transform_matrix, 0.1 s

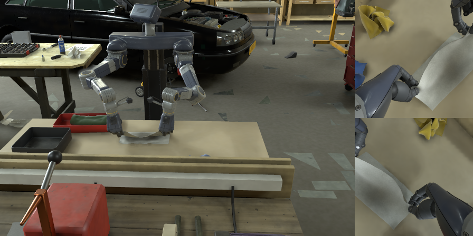R 564 -112 880, -63 2 -78, 77 19 -61, 0, tips 16 40 125, 23 53 125, 7 52 127, -10 43 56, -22 42 51. L 550 122 879, -63 -2 -78, -77 19 61, 0, tips 16 -41 124, 24 -50 126, 6 -48 126, -10 -43 56, -22 -42 51. Base. Camera 2213 287 1744, -90 -5 -43, -5 100 -1
right matrix: -0.134 0.766 -0.629 0.564 0.982 0.187 0.019 -0.112 0.132 -0.615 -0.778 0.880; gripper: 0.000; thumb: 0.016 0.040 0.125; index: 0.023 0.053 0.125; middle: 0.007 0.052 0.127; ring: -0.010 0.043 0.056; little: -0.022 0.042 0.051
left matrix: -0.133 -0.767 -0.628 0.550 -0.982 0.187 -0.020 0.122 0.133 0.614 -0.778 0.879; gripper: 0.000; thumb: 0.016 -0.041 0.124; index: 0.024 -0.050 0.126; middle: 0.006 -0.048 0.126; ring: -0.010 -0.043 0.056; little: -0.022 -0.042 0.051
base: 0.000 0.000 0.000

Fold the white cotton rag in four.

right matrix: -0.145 0.768 -0.624 0.568 0.982 0.191 0.007 -0.111 0.124 -0.612 -0.781 0.873; thumb: 0.018 0.068 0.112; index: 0.021 0.042 0.120; middle: 0.005 0.036 0.118; little: -0.021 0.042 0.051
left matrix: -0.142 -0.770 -0.622 0.553 -0.982 0.188 -0.008 0.122 0.123 0.610 -0.783 0.873; thumb: 0.019 -0.067 0.112; index: 0.019 -0.035 0.119; middle: 0.005 -0.035 0.118; little: -0.021 -0.041 0.051
